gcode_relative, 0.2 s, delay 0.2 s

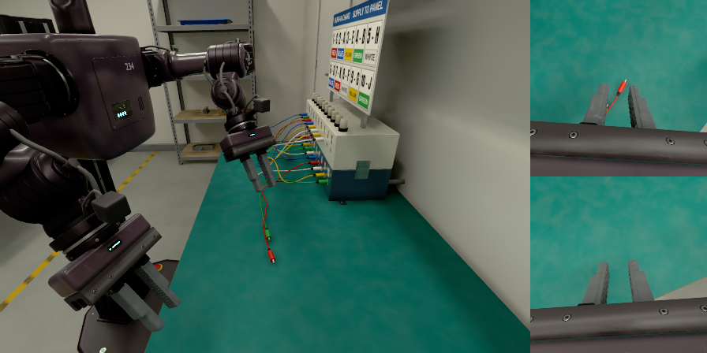R 401 -415 140, 57 -10 -82, -18 -98 0, 23. L 501 -132 180, 42 -39 -82, -69 -73 0, 24. Base. Camera 574 -611 449, -13 88 -46, 99 14 -2

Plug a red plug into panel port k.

T2 G91 G1 X5.8 Y-10.6 Z-39.3 A-0.2 B0.0 C-8.8 S24.0
